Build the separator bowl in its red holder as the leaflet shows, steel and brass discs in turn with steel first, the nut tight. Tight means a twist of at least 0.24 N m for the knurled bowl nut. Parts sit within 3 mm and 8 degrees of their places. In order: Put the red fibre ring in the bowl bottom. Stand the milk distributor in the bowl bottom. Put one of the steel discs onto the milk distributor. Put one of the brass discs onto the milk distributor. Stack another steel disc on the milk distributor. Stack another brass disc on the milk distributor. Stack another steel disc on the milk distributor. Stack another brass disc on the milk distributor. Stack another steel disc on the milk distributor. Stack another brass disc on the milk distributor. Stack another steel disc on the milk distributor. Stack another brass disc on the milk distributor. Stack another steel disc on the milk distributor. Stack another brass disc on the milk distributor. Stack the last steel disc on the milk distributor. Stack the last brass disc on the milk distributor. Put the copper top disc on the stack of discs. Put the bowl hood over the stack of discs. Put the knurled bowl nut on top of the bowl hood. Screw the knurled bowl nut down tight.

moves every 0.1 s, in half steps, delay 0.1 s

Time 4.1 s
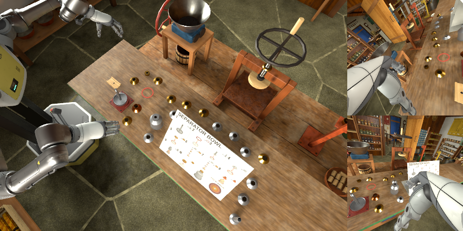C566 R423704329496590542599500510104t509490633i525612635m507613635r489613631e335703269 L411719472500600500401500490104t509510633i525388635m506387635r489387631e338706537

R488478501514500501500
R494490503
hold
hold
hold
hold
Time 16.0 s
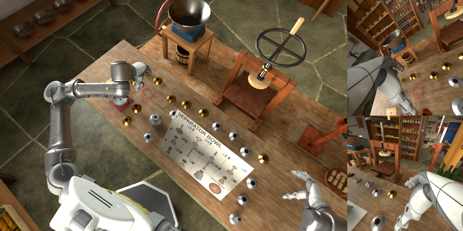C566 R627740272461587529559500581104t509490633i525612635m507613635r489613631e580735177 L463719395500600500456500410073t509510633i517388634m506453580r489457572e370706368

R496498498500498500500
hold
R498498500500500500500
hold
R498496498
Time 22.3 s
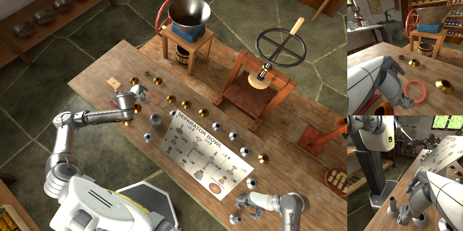C566 R579759245470587460419500559025t515522622i517580623m507547580r490544572e582716174 L461771403549587508522496403049t511494634i516404636m506453581r489457572e359752351

hold
hold
L506514501500502500500
L515528505
L521538504500502500500
L523540504500502498500
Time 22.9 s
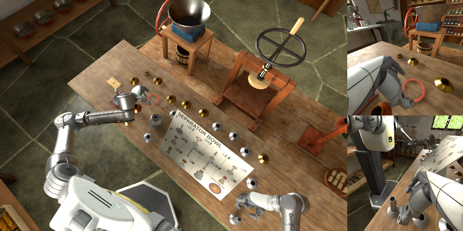C566 R579759245470587460419500559025t515522622i517580623m507547580r490544572e582716174 L463774403549587507521496402049t511494634i516404636m506453581r489457572e361754350

L518536502502502498500
L514528501
L506514501t500497498i500503498
L504514500i500503497
L502514500t501496497i500505496
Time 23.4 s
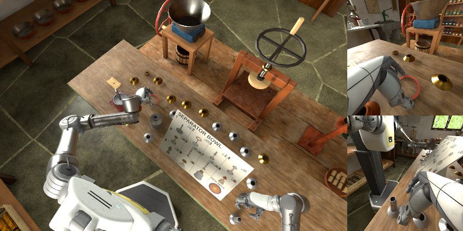C566 R579759244471587460419500559025t515522622i517580623m507547580r490544572e582716174 L467781404550586508520497402049t511494634i516404635m506453581r489457572e364758349

R498498500 L500512498498500500500t502493495i500507495
Lt502493495i500506495
Lt501495497i500504498
Lt500495500i500507500m500500498r500500499
Lt500493500i500508500m500500496r500500497
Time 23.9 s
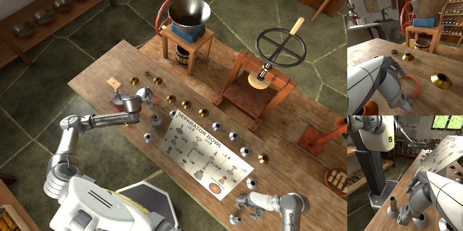C566 R579759245470587460419500559025t515522622i517580623m507547580r490544572e582716174 L468782404550586507520496402040t513488628i517411628m506453581r489457572e365758349

Lt500493500
L498504500t500493499m500500497r500500497
L498496498t500493499m500500497r500500497e501492506
L498486498
L498472500t500493499m500500497r500500497
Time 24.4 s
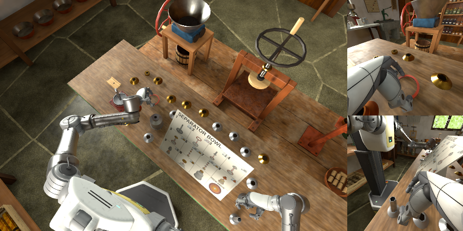C566 R579759245470587460419500559025t515522622i517580623m507547580r490544572e582716174 L468782404550586507520496402039t513488628i516411629m506453576r489457568e365758349

L498460498t500493499m500500497r500500497
L496452498
L496454498t500493499m500500497r500499498
L498472500
hold
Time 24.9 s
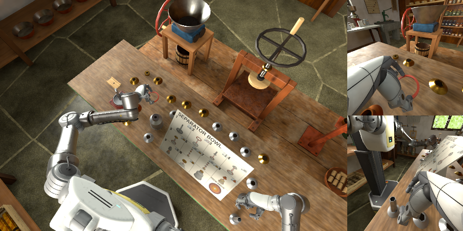C566 R579759245470587460419500559025t515522622i517580623m507547580r490544572e582716173 L468772404550586507520496402039t513488628i516411629m506453571r489456564e365754352

Lt500493499m500499499r500499499
L496498498
L496494498
L494474501500502500500
L488450505500506500500e490466515
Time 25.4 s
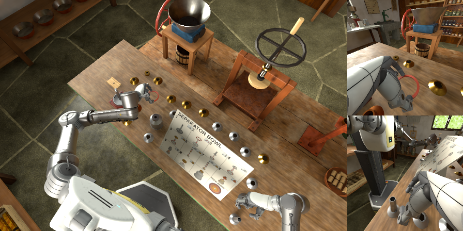C566 R579759245470587460419500559025t515522622i517580623m507547580r490544572e582716173 L468771404550586507520496402040t513488628i516411629m506452569r489455562e365753352

L475428515500516500500e470444519
L460414524500526500500t500493499r500499499
L445410530500534500500t500493499
L433416533500536500500t500493499
L421430532500536500500t500493499
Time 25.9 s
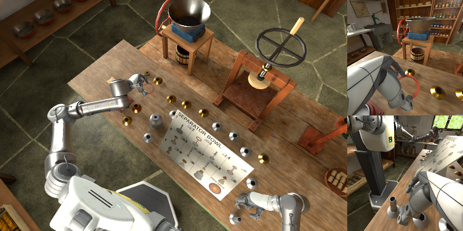C566 R579759245470587460419500559025t515522622i517580623m507547580r490544572e582716173 L460752409550587498502496400040t513488628i516411629m506452569r489454561e355739356

L411444529500538498500t500493499
L399462518500536498500t500493499
L392474507500534500500t500493499
L391484495500532500500t500493499
L392490487498532500500t500493499
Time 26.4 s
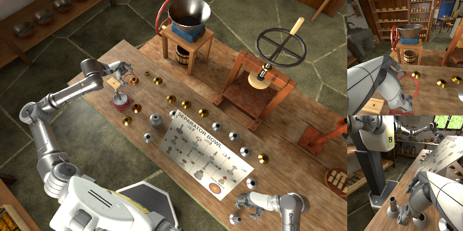C566 R579759245470587460419500559025t515522622i517580623m507547580r490544572e582716173 L436739414546587482469497405040t513488628i516411629m506452569r489454561e335722349

L397494479498532500500t500493499
L411498473500532500500t500493499
L443506472500524500500t500493499
L475512476498516500500t500493499
L493510487t500493499
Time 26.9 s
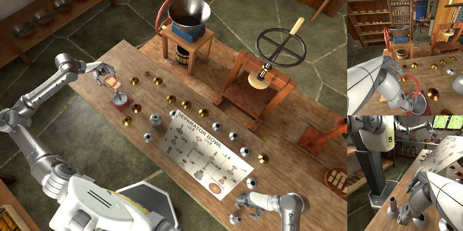C566 R579759245470587460419500559025t515522622i517580623m507547580r490544572e582716174 L412738408541586470445498417040t513488628i516411629m506452569r489454561e320713337

Lt499493499
Lt499493499
L500498496t499493499
R498500496500498500500 L501500494500502502500t499493499
R491510489500492500500e502484500 L518504484502502502500t499493499
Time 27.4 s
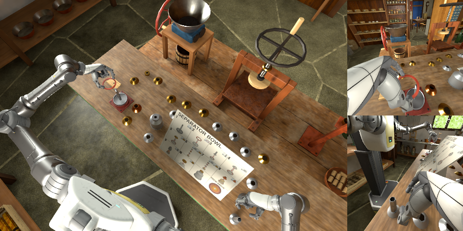C566 R579759245471587460419500559025t515522622i517580623m507547580r490544572e582716174 L411739407539586468442496419040t513488628i516411629m506452569r489454561e320713336

R482522478500486500500e499474494 L534512474t499493499
R477532470500484500500e495490488 L533536472504500500500t499493499
R477538470500484500500e493510489 L526564477t499493499
R481538474500488500500e493516489 L515588486502500500500t499493499
R488530481t500502500i500498500 L504600496t499493499
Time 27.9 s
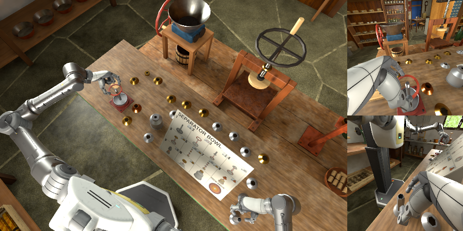C566 R574767238476586456412500548025t515522622i517580623m507547580r490544572e581714171 L418750401538587470441498419040t513488628i516411629m506452569r489454561e320717336

R495516490t501505500i501495500 L500594500t499493499
R498506496 L498578500t499493499
Rt501504500i501495500 L498556498t499493499
Rt500504500i500495500 L500538496t499495499i501506499
Rt501504500i500495500 L500516498t500498500i500502500
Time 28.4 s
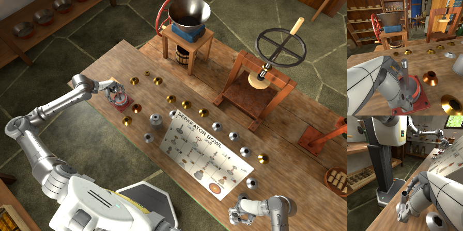C566 R574771237476586456412500547017t516527622i518574623m507547580r490544572e580716170 L419771401538587470441498419040t513488628i516411629m506452569r489454561e321729334

Rt500504500i500495500 L498502498t500500501i500499500
Rt501504500i501495500 L498494498t500501501i500499501
Rt501504500i501495500 L498492498t500502502i500498502
Rt501504500i501495500 L498490500t499503502i500497503m500501502r500501502
Rt500501500i499500500 L498488500t499504504i500496505m500501506r500502505
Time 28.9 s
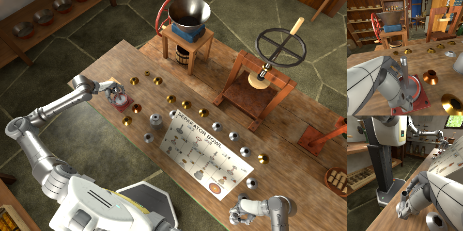C566 R574771237476586456412500547008t517533622i519568624m507547580r490544572e580716170 L419771401538588470441498419042t512489630i516409631m506452569r489454561e321730333

Rt500502499i500497498m500500499r500500499 L496476502m500500507r500502507
Rt500504498i500495497m500500496r500500497 L490462505m500500507r500501506
Rt500504499i501495498 L481444512500498500500m500500505r500501505
Rt500504499m500500497r500500497 L470434523500496500500
Rt500504499m500500497r500500497 L461434534500492498500
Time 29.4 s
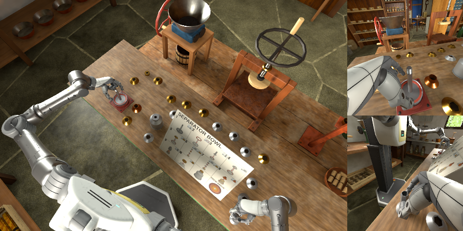C566 R574771237476586456412500547007t517533622i518567623m507547576r490544569e580716170 L416762404538588471442498419047t512492634i516406635m506453579r489457570e320725334

R498494498t500504499m500500497r500500497 L456444545500490498500m500500501
R494476505t500504499m500500497r500500497 L453464555502486498500
R490454515t500504499i501495498m500500497r500500497 L456484557502482498500
R479432532500504500500 L466494544502484498500
R471420547500508500500t500504499m500501497r499501498 L481498526500488498500
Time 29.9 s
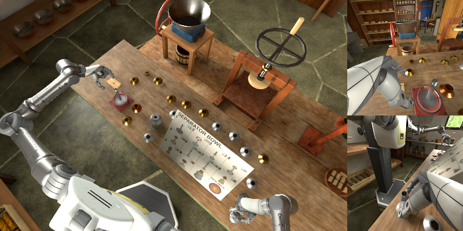C566 R572764239476587456412500547007t517533622i519567624m507547572r490544564e581714171 L405751417543587476452499412047t512493634i516406635m506453580r489457571e320719335

R464418558500508500500 L491500511500492498500
R458422563500510500500e520454540
R454424565502510500500t500505499r500501499e518450542 L498500498
R452426565502510502500e516456543
R450428565500512502500e517472548 Le500496500
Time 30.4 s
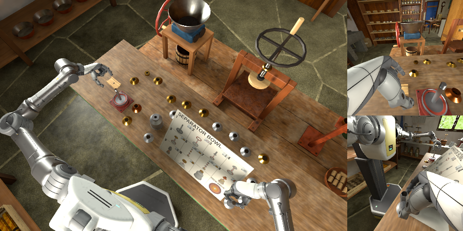C566 R562744256474587458416501554008t517533622i519566624m507548569r489545562e586702180 L403752420545586478456500410047t512493634i516406635m506453580r489457571e320720335

R449428566500510502500
R444430564502510502500
R443434566502510502500
R442434564502510502500
R440434565502510502500
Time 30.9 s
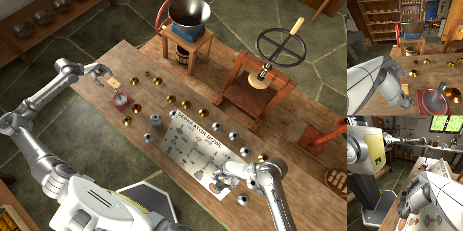C566 R549727272471587460420501560008t517533622i519566624m507548569r489546562e591700194 L403752420545586478456500410047t512493634i516406635m506453580r489457571e320719335

R436436565502510502500
R434438565500508502500
R432440565500508502500
R432440563502510502500
R430442562502510502500
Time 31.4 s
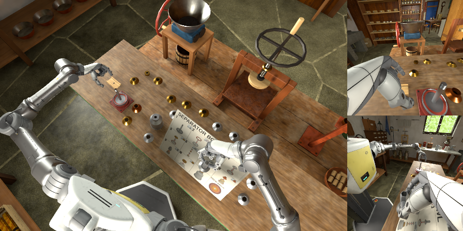C566 R530709292467586462425501566008t517533622i519566623m507548569r489546562e595703219 L403752420545586478456500410047t512493634i516406635m506453580r489457571e320719335

R428444562502510502500
R428448562502508500500
R426450564502508500500
R424452564502510502500
R422454562502510502500
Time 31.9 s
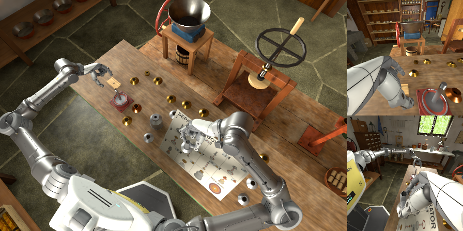C566 R511696309465587464430501572008t517533622i519566623m507548569r489546562e592698246 L403752420545586478456500410047t512493634i516406635m506453580r489457571e320719335

R420458563502510502500
R420462563502510502500
R418468565502510502500e456464579
R418472567502512502500e452468577
R418478567502512500500e448472576
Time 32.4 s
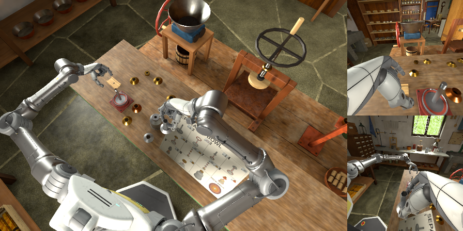C566 R489686327462586467437501577008t517533622i519566624m507548569r489546562e582689270 L403752420545586478456500410047t512493634i516406635m506453580r489457571e320719335

R418486567502510500500e443474572
R419494571504512502500e441480568
R419500573504512502500
R423508572502512502500
R425516574502512500500
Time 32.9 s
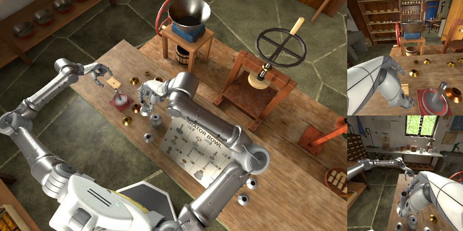C566 R467684346459587471444501583008t517533622i519566624m507548569r489546562e567682289 L403752420545586478456500410047t512493634i516406635m506453580r489457571e320719335

R429524576502512500500
R434532577502512502500
R438538577504510502500
R442544576504510500500
R446552576502512500500
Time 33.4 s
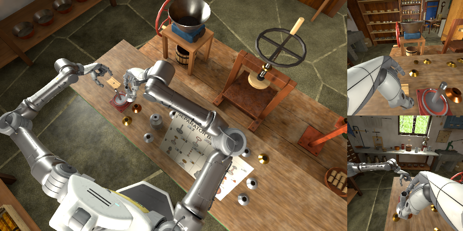C566 R449693367457587475452501587008t517533622i519566624m507548569r489546562e549683303 L403752420545586478456500410047t512493634i516406635m506453580r489457571e320719335

R452558575502512500500
R456560575504510502500e439524532
R459564575504510502500e437528531
R463568574502512500500t500505498i500496499
R465572572502512500500
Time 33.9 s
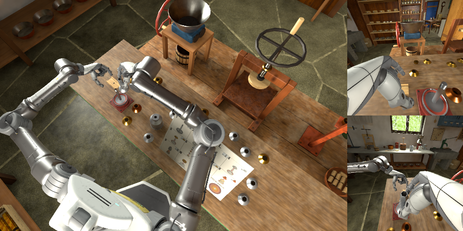C566 R437709388454586479460501591008t517533622i519566624m507548569r489546562e533689313 L403752420545586478456500410047t512493634i516406635m506453580r489457571e319719335

R467572566504512500500
R468570558504512500500
R472558539
R476540521502506500500
R487520507
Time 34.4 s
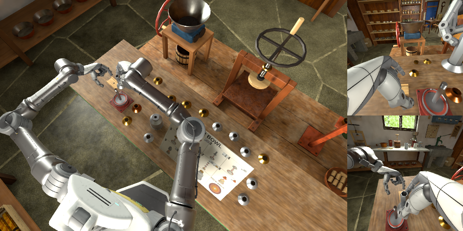C566 R428726403453586483467501594008t517534622i518567624m507548569r489546562e517698318 L403752420545586478456500410047t512493634i516406635m506453580r489457571e319719335

hold
hold
hold
hold
hold
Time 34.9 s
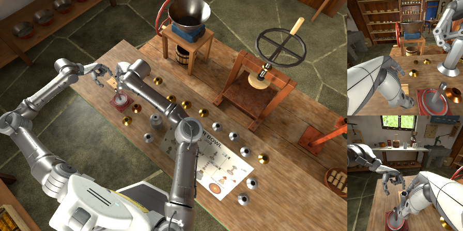C566 R427728404453587484468500595008t517534622i518567624m507548569r489546562e514699319 L403752420545586478456500410047t512493634i516406635m506453580r489457571e319719335

R503496494 L504496496
hold
hold
hold
Rt500505499i501494498
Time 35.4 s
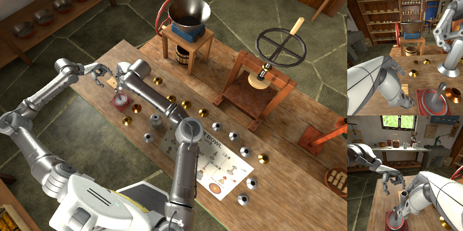C566 R427728404453587484468500595008t517534622i518567624m507548569r489546562e515699318 L403752420545586478456500410047t512493634i516406635m506453580r489457571e320719335

R497496494t500507498i502492497m500500501
R485498492t501515495i503485493r500500501
R470502487500500502500t502523491i505478488
R464508486t502524490i504476486m500500499r500500499
R470512487498502504500t502525489i505476486m500500498
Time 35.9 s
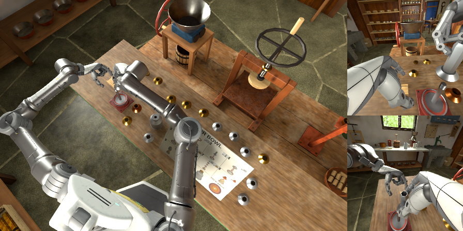C566 R423729403452586484468500595006t517534622i518566624m507548570r489546563e513700319 L403752420545586478456500410047t512493634i516406635m506453580r489457571e320719335

R483512490t502525489r500501498e488506503
R495514494t502525489 L502496496
R502512496t502525489
R502512496t502525489
R502510496t502525489
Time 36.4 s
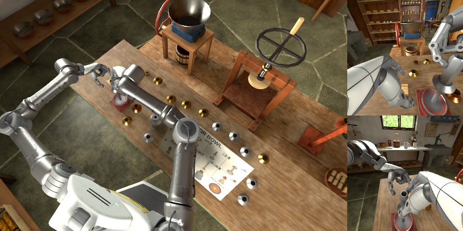C566 R419734401450585484469500595006t517534622i519565624m507548568r489547561e512702319 L403752420545586478456500410047t512493634i516406635m506453580r489457571e319718335

R502512496t502525489
Rt502525489
R502500496t502525489m500500499
Rt502525489
Rt502525489
R502500498t502525489
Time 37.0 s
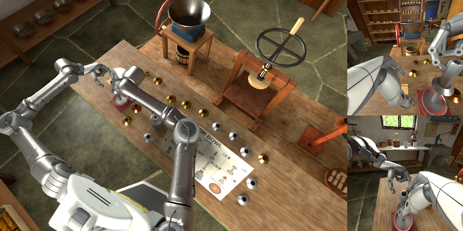C566 R419736401450585484469500595006t517534622i519565624m507548568r489547561e512704319 L403752420545586478456500410047t512493634i516406635m506453580r489457571e319718335

R502516498t502525489
R502536496t502525489
R502558496t502525489
R500574498500502502500t502525489
R500580498t502525489
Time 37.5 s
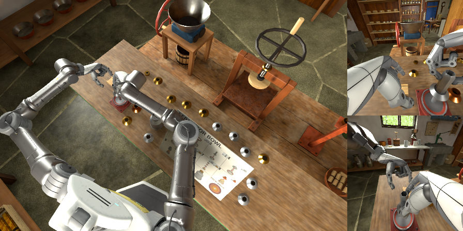C566 R419746401450585483469501595006t517534622i519565624m507548567r489547560e512709319 L403752420545586478456500410047t512493634i516406635m506453580r489457571e319718335

R502574498500502500500t502525489e489540495
R502556496t502525489e490528497
R502538496t501519493i503482491e490522497
R502520496t500507498i501493497
R500506498t500499500i500501500
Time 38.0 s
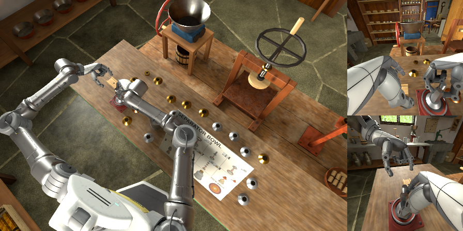C566 R419763402450585483470501595006t517534622i519565624m507548567r489547560e511719317 L403752420545586478456500410047t512493634i516406635m506453580r489457571e319718335

hold
R502500496i500501500
Rt500499500i500501500
R504496498t500497500i500503500
R514476501t499493500i499508499m500499504r500499503
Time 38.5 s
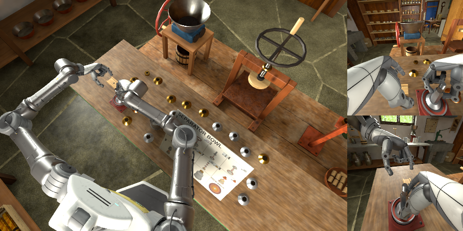C566 R419763402450585484470501595010t517532622i519568624m507548567r489547560e511720317 L403752420545586478456500410047t512493634i516406635m506453580r489457571e319718335

R527454505t500498500i499503500m500499506r500498505
R535434508497502494500t500497500i499504500m500500506r500499506
R541418508495504488500t499495500i499504500m500500507r500499506
R547412507492508479500t499491500i499508499m500500506r500499505
R553414503491512473500t498489503i499510501m500500505r500499504e488408505 Le504506504
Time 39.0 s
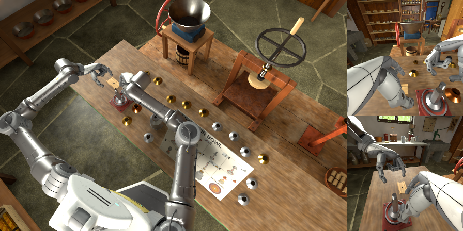C566 R428748404455587483473505596020t515525622i517576624m507547576r489545568e514711318 L403752420545586478456500410047t512493634i516406635m506453580r489457571e319718335

R564416497491512473500t498488506i499511505
R576418492494512477500t498493505
R585426485496510484500t499496502
R590434481499508488500t500498501
R596444476499508490500t500499500
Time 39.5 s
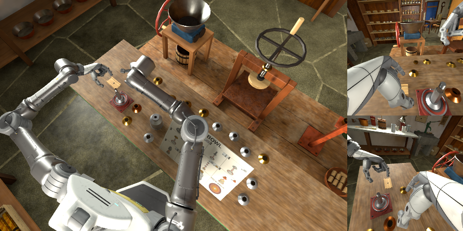C566 R448728403471594482486515598039t513513627i516588628m507547580r489544571e520691317 L403752420545586478456500410047t512493634i516406635m506453580r489457571e320718335

R597452470499508494500t500501500e570468473
R599460466500506496500e573472468
R603468463500506498500
R605474461500506498500
R604480459502504500500
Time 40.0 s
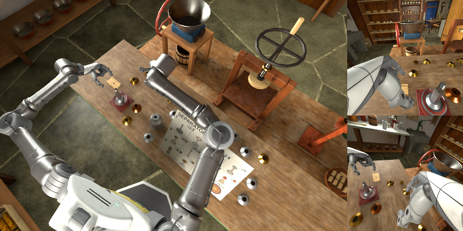C566 R474717395474595484493514599038t513513628i516588628m507547580r489544571e541683308 L403752420545586478456500410047t512493634i516406635m506453580r489457571e319719335

R604484457502504502500
R606490457500504502500e575506446
R606494455500504502500e570504442
R604498453502504504500e570508436
R603502451
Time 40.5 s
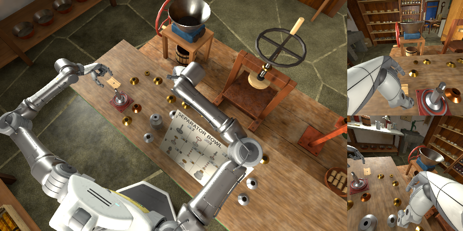C566 R502714384472595488498512599038t513513628i516588628m507547580r489544571e563683293 L403752420545586478456500410047t512493634i516406635m506453580r489457571e319719335

R603504451500502504500
R601508449500504504500
R601512449502504504500
R599512449502504504500
R599516447500504504500e541512427
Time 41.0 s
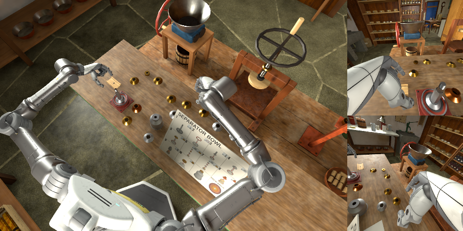C566 R530716372468594491501509600038t513513628i516588628m507547580r489544571e580687273 L403752420545586478456500410047t512493634i516406635m506453580r489457571e319719335

R599518447500502504500e537512426
R597520448502502504500e533516426
R597522448503502506500e527518433
R597524448503502506500e523516431
R597528446502504504500e519514434
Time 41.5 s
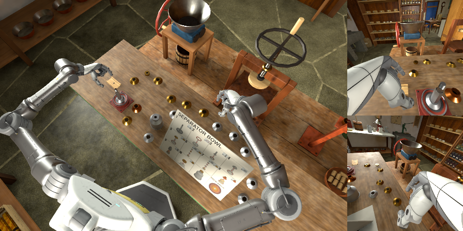C566 R556722358464593494503507600038t513513628i516588628m507547580r489544571e590691252 L403752420545586478456500410047t512493634i516406635m506453580r489457571e319719335

R595530446502504504500e516514438
R593532446501502506500e511512447
R593534446501502506500
R591536446502502504500
R591538444502502504500
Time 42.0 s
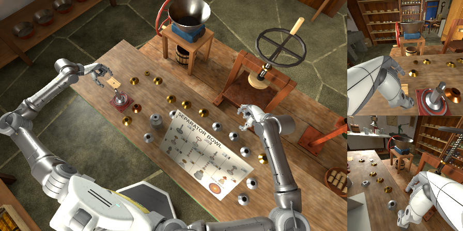C566 R581731344459591497505506600038t513513628i516588628m507547580r489544571e594694234 L403752420545586478456500410047t512493634i516406635m506453580r489457571e320719335

R589542445502502504500
R587544445501502506500
R587546445501504506500
R585548447502504504500
R581552445502502504500e501522490
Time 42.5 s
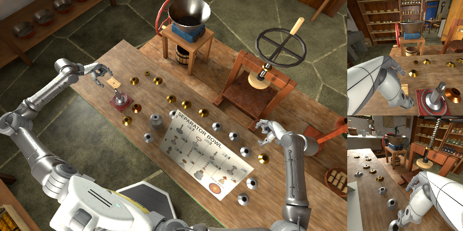C566 R605743330455589500507504600038t513513628i516588628m507547580r489544571e595699224 L404752420545586478456500410047t512493634i516406635m506453580r489457571e320719335

R579556446500502504500e502524500
R575560446500502504500e501526506
R569566449500502504500
R561572449
R548574455502500502500
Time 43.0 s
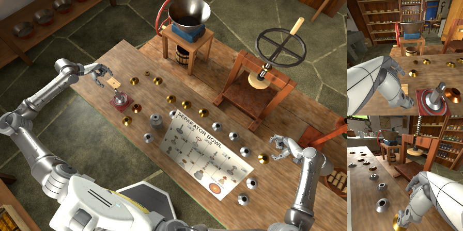C566 R625759316451587502509502600038t513513628i516588628m507547580r489544571e595706222 L404752420545586478456500410047t512493634i516406635m506453580r489457571e320719335

R525564469
R504548483
R495526492
hold
hold
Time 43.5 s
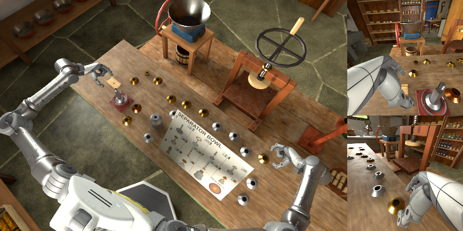C566 R630773310450587503509502600038t513513628i516588628m507547580r489544571e595714223 L404751420545586478456500410047t512493634i516406635m506453580r489457571e320719335

hold
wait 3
R496496500
hold
hold
hold
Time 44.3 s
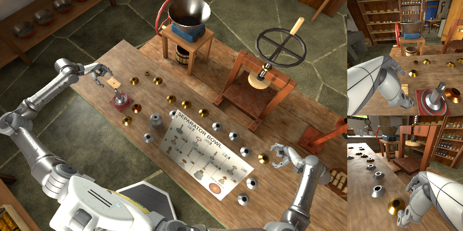C566 R630772311450587503509502600038t513513628i516588628m507547580r489544571e595714223 L404751420545586478456500410047t512493634i516406635m506453580r489457571e320719335

L517502508502506500500
L540504516502512502500t501498498i500502498
L566510519502518502500t501495495i500505495
L588512517502522502500t501495495i500505495
L597516506502522502500t500496499i500503500
